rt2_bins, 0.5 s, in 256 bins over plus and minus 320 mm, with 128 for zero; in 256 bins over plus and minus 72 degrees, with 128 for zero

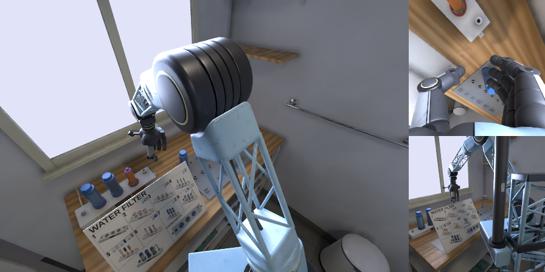R 617 386 1045, 6 -1 -100, 99 -14 6, 52, tips 0 -38 176, 30 36 178, 0 37 178, -30 36 178. Base. Camera 25 195 1637, 76 -8 -64, -10 -99 0

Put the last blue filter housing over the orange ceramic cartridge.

0 145 86 121 128 129 168 167 128 128 128 128 128 128 128 128 128 128 128 128 128 128 128
